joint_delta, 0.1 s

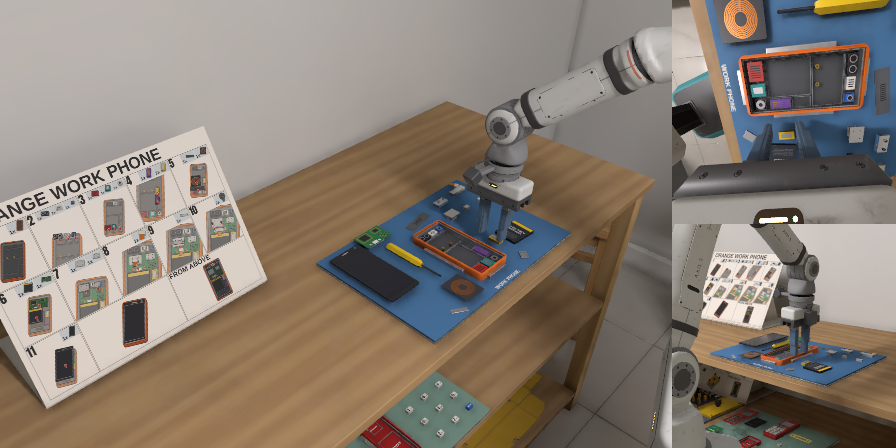R joints 12 19 111 4 51 -87, 521 -87 47, -1 6 -100, 95 -30 -3, 33. Torso joints 347. Camera 306 948 775, 39 -72 -58, -88 -47 0

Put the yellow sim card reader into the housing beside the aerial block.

R508500513462475516500
